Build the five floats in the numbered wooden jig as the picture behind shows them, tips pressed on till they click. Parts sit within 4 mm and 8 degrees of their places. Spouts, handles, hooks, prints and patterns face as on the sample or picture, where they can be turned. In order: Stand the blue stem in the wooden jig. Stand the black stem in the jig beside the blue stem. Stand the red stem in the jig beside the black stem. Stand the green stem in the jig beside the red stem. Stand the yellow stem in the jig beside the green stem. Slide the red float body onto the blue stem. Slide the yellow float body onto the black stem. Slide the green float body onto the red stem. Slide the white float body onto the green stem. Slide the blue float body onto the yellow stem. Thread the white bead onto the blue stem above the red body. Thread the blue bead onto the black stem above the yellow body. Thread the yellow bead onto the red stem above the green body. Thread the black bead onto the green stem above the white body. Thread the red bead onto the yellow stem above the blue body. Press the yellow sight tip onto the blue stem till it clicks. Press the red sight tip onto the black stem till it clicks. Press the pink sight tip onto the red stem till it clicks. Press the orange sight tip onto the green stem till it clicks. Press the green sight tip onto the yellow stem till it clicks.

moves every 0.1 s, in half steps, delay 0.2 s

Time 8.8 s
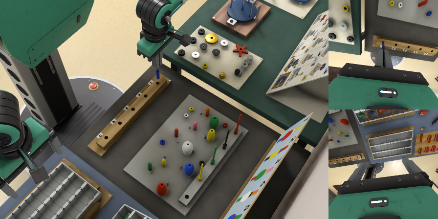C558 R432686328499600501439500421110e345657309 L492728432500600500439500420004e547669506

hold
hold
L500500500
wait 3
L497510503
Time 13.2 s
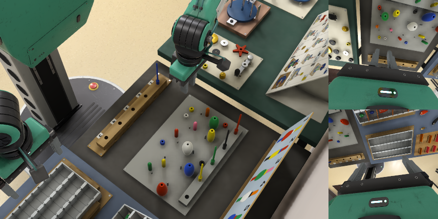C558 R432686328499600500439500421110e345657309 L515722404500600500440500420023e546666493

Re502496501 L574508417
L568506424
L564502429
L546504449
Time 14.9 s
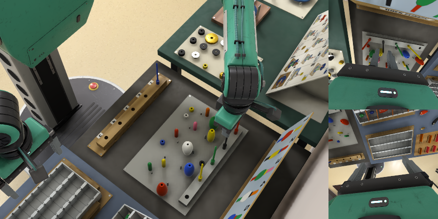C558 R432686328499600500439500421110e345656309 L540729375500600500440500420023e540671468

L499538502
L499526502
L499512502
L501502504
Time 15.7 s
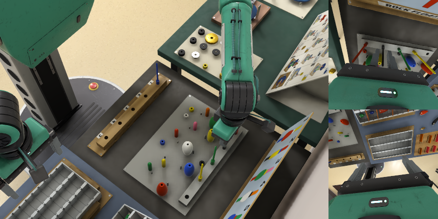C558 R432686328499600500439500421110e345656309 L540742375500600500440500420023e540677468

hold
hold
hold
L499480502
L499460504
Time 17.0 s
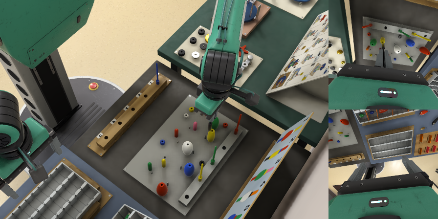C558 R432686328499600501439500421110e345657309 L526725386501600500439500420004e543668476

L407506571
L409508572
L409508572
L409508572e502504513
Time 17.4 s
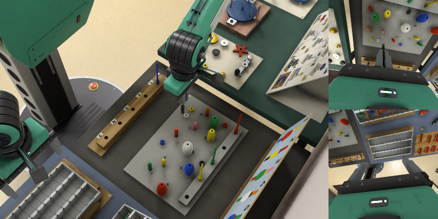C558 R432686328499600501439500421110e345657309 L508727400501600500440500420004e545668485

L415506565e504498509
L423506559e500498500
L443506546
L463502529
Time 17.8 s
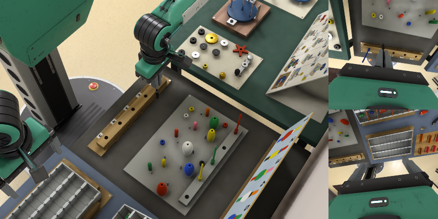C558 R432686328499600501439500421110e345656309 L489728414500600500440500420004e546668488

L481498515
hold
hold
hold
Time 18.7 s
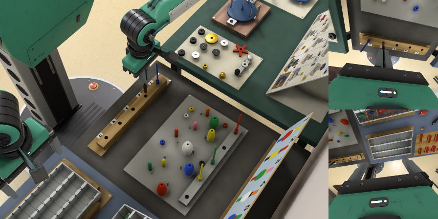C558 R432686328499600500439500421110e345656309 L482732420500600501440501420004e545670487

L499520502498502499500
hold
L499502502
hold
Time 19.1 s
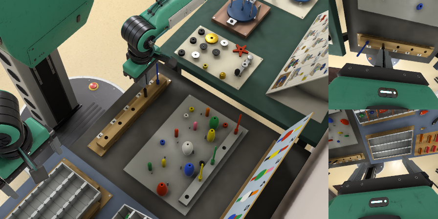C558 R432686328499600501439500421110e345656309 L482737420500600500439500421004e545673487

hold
L499506504
L499512504
L499516502
L499516502500500500516
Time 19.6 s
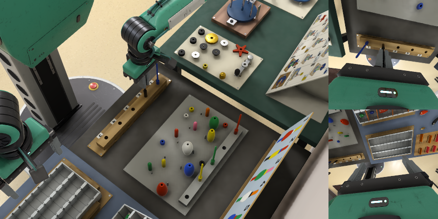C558 R432686328499600501439500421110e345656309 L482738420500600500439500421004e545674487

L499512502
hold
hold
hold
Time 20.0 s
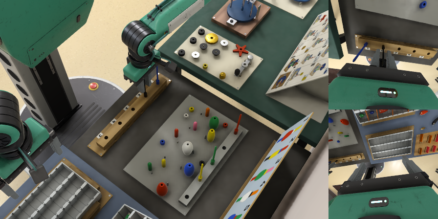C558 R432686328499600501439500421110e345656309 L482742420500600500439500421020e545676487

hold
hold
hold
L499484502
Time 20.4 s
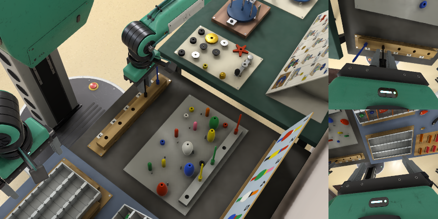C558 R432686328499600500439500421110e345656309 L482742420500600500439500421020e545676487

L499466502
L499442504
L501428504
L502432501e498456501
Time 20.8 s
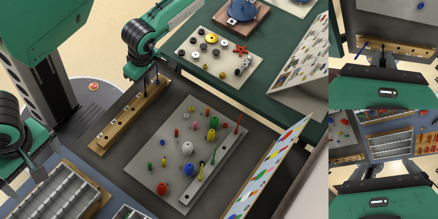C558 R432686328499600501439500421110e345656309 L482738420500600500439500421020e545675487

L507442498
L528458489
L552472480500498500503
L571488469
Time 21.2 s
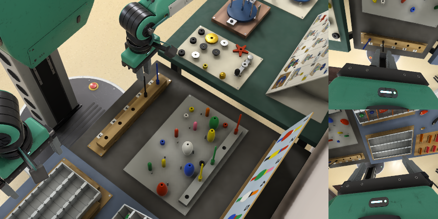C558 R432686328499600500439500421110e345657309 L482724420500600500439500421020e545666488

L586496460500500500500
L591502460e502506509
L593504460e501502504
L593504458e501506498
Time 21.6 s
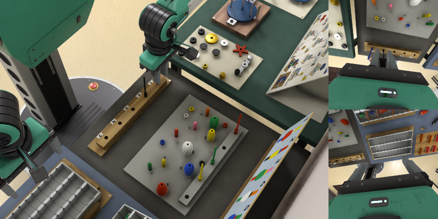C558 R432686328499600500439500421110e345657309 L497721412500600500439500421023e546665492

L593506458e499506489
L591506458
L593506458
L591504458
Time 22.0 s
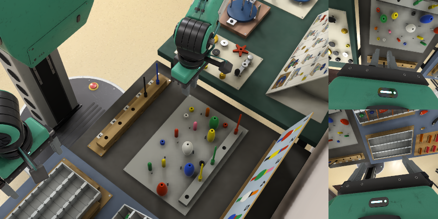C558 R432686328499600500439500421110e345656309 L517722403500600500439500421023e546666492

L591504458
L584504462e494504463
L572504467e493502465
L555502476e494502469
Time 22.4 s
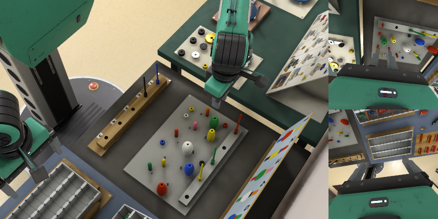C558 R432686328499600500439500421110e345656309 L537723393499600500439500421023e545668486

L534502485
L516500494
hold
hold
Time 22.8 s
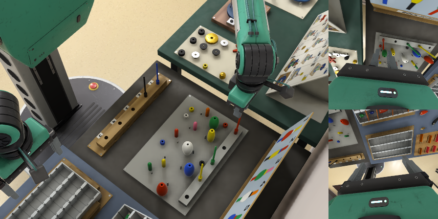C558 R432686328499600500439500421110e345656309 L549724387500600500439500421023e544668481

hold
L498510501
L498522501
L497540503
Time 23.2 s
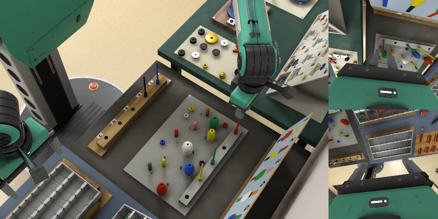C558 R432686328499600500439500421110e345656309 L550724387500600500439500421023e544668481

L499552504
L499554502
L499548502
L499538502e498516493
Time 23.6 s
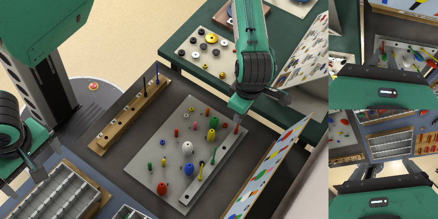C558 R432686328499600501439500421110e345656309 L550732387500600500439500421023e544673481

L499528504e499508498
L499512502
hold
L499496502
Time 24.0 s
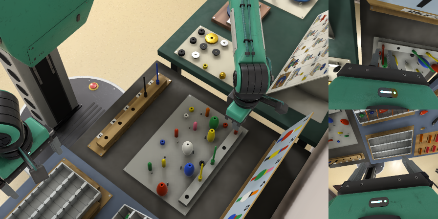C558 R432686328499600500439500421110e345656309 L550741387500600500439500421023e544676480

L499498504500500500477
hold
hold
L499500502
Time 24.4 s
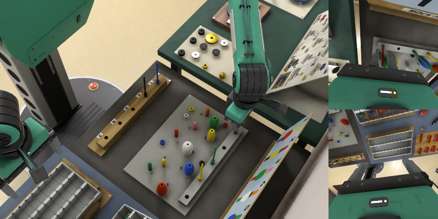C558 R432686328499600500439500421110e345656309 L550742387500600500439500421020e544676480

hold
hold
L499482502
L499462502
L495436503
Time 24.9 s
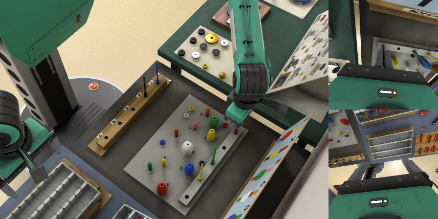C558 R432686328499600500439500421110e345656309 L550742387500600500439500421004e544676480

L486422506
L468428511
L447450516e501472511
L425476522
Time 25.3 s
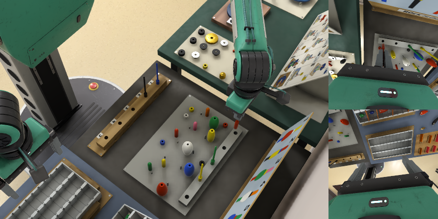C558 R432686328499600501439500421110e345656309 L548728388500600500439500421004e544671481

L407496527
L398504529
L394508530e500502500
L394508528e499498496
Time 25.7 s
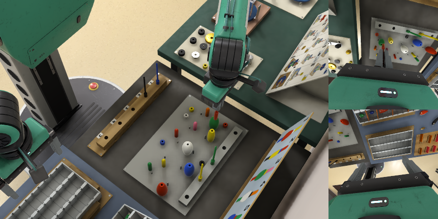C558 R432686328499600501439500421110e345657309 L531724392501600500439500421004e545668484

L394506528
L392506529
L394506530
L392508529
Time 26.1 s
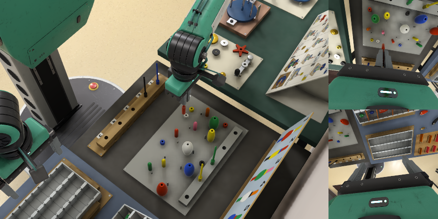C558 R432686328499600501439500421110e345657309 L508726398501600500439500421004e545668484

L394508528e493502465
L403506526e487500457
L412504525e489500459
L436504519
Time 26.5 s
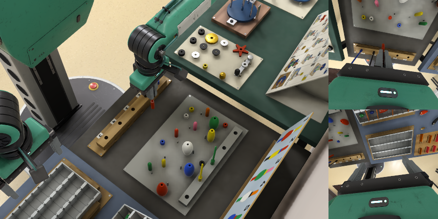C558 R432686328499600501439500421110e345656309 L485728404500600500439500421004e543668478

L459500513
L481502509
hold
hold
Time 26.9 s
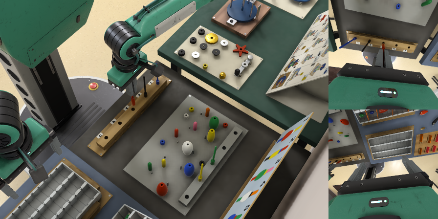C558 R432686328499600501439500421110e345656309 L473729407500600500439500421004e541668471

hold
L497510503
L497522503
L497528503
L499528502
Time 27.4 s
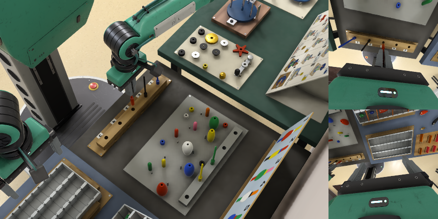C558 R432686328499600500439500421110e345656309 L473730407500600500439500421004e541669470

L499524502
L499520504
hold
L499502502
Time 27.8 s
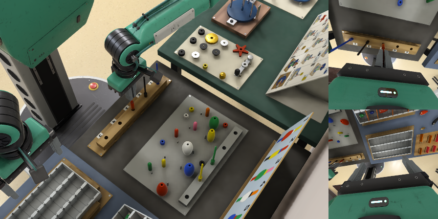C558 R432686328499600501439500421110e345656309 L473736407500600500439500421004e541673470

hold
hold
L499504502
L499512502
L499516502
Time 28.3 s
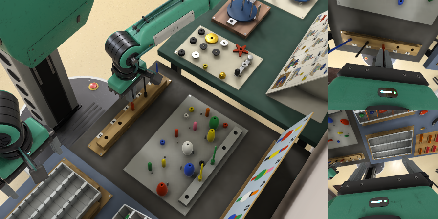C558 R432686328499600500439500421110e345656309 L472737407500600500439500421004e541674470

L499516502499500502516
L499510504
L501504504500500500500
hold
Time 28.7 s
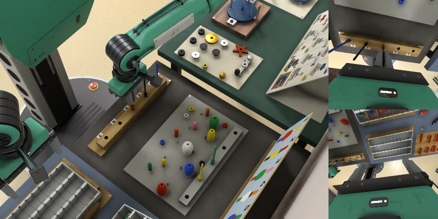C558 R432686328499600501439500421110e345656309 L472741407500600500439500421016e541676470

L499500502
hold
hold
hold
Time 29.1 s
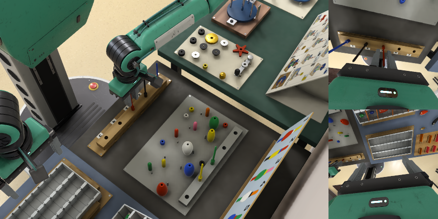C558 R432686328499600500439500421110e345656309 L473741408500600500439500421020e541677470

hold
L499480502
L499460502
L499436502
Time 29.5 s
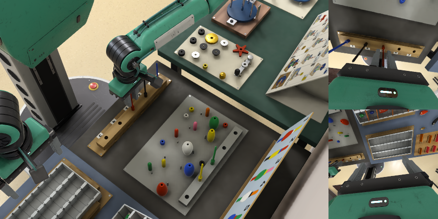C558 R432686328499600500439500421110e345656309 L473742408500600500439500421020e541677470

L501424502e501450504
L504428499
L512446493
L536464475
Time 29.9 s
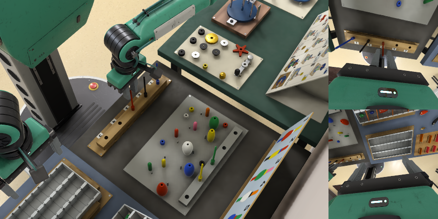C558 R432686328499600501439500421110e345656309 L473729407500600500439500421020e541669470

L563480456500500500503
L579492442
L585500437
L587504436
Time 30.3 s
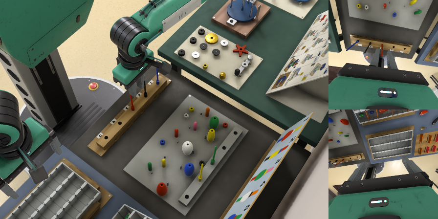C558 R432686328499600500439500421110e345656309 L480721402499600500439500421023e541665472

L589506436e496504486
L587508436e492502477
L588506434
L588506434
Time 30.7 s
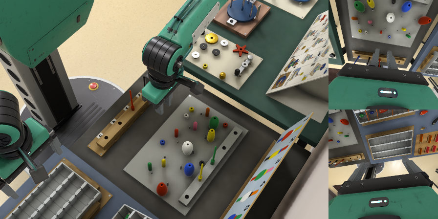C558 R432686328499600500439500421110e345656309 L499722387499600501439500421023e541666470

L587506436
L582506438
L572506446e479500457
L553504459e482498468
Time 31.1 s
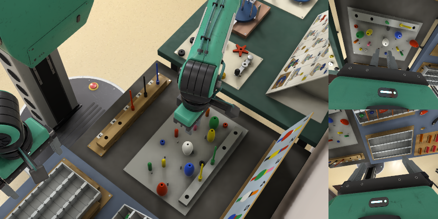C558 R432686328499600500439500421110e345656309 L518723373499600501439500421023e538668464

L534500475e487504473
L515498490
hold
L501500502
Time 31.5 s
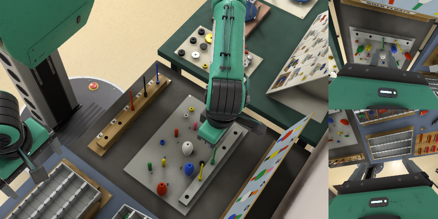C558 R432686328499600500439500421110e345656309 L530724363499600500439500421023e535668457

hold
L499500502
L499510504
L499522504
L499540504
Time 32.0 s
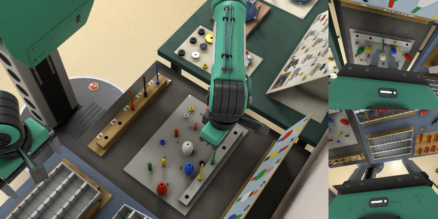C558 R432686328499600500439500421110e345656309 L531724363500600500439500421023e535669456

L499552502
L499554502
L499548502
L499536502
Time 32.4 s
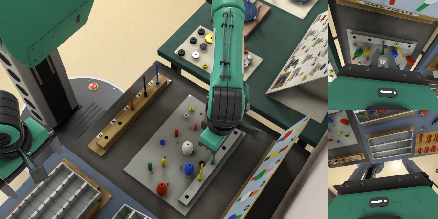C558 R432686328499600500439500421110e345656309 L531732363500600500439500421023e535673456

L499528504e497508495
L499512504e498504499
L499502502e497504495
hold
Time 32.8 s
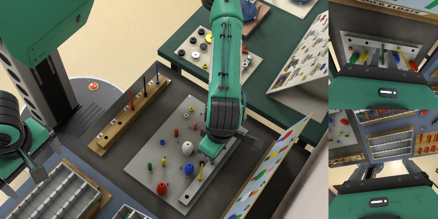C558 R432686328499600500439500421110e345656309 L531741363500600500439500421023e535677456

L499498502498500499477
hold
L501498504
hold
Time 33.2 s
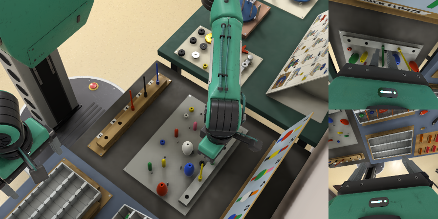C558 R432686328499600501439500421110e345656309 L531742363500600500439500421020e535678456

hold
hold
L499484502
L499464502
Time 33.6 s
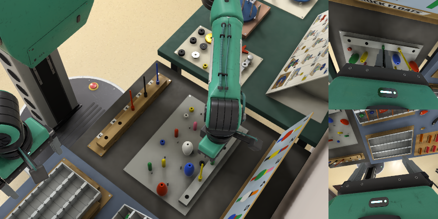C558 R432686328499600500439500421110e345656309 L531742363500600499439499421004e535678456

L497440503
L492426506
L473428515
L451440525e505468510
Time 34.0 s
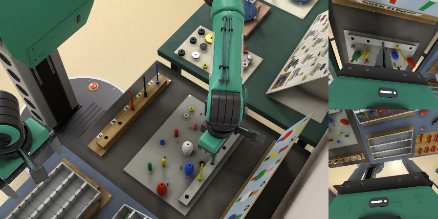C558 R432686328499600501439500421110e345656309 L531733363500600499439499421004e535674457

L429464536e508476517
L417484543e508488517
L408500546502500501500e506500514
L406506546e503502505
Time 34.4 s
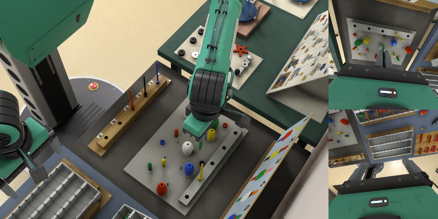C558 R432686328499600501439500421110e345656309 L519723368500600499439499421004e537667460

L405510548e503508505
L408512546e500504500
L408512546
L404510545
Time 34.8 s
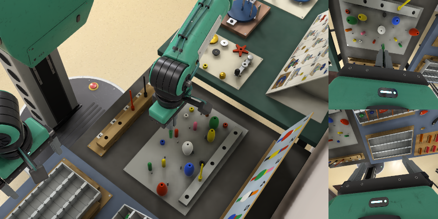C558 R432686328499600501439500421110e345656309 L499724378501600500439500421004e538667463

L406510546
L408510546
L418508541
L427508537e488504476
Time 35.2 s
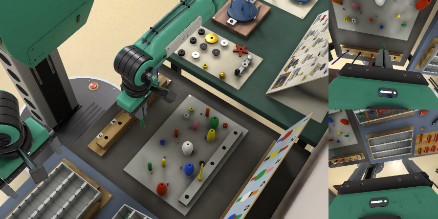C558 R432686328499600501439500421110e345656309 L479727388501600500439500421004e537668461

L444506528e491502481
L463504519e495500488
L483502510
L494498505
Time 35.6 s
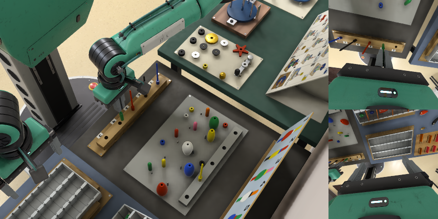C558 R432686328499600501439500421110e345656309 L465729394500600500439500421004e535669456

hold
hold
L499510504
L497522503
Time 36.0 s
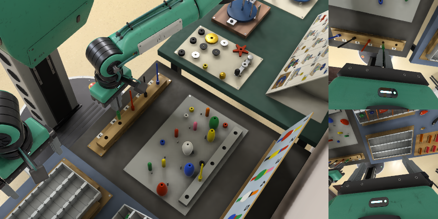C558 R432686328499600500439500421110e345656309 L464729395500600500439500421004e534669455

L497528503
L499528504
L499524502
L499518502
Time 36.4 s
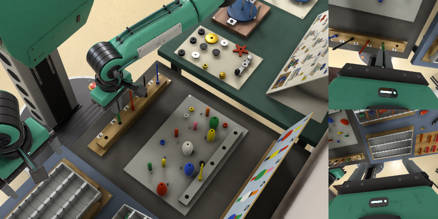C558 R432686328499600500439500421110e345656309 L463734395500600500439500421004e534671455

L499510502
hold
hold
hold
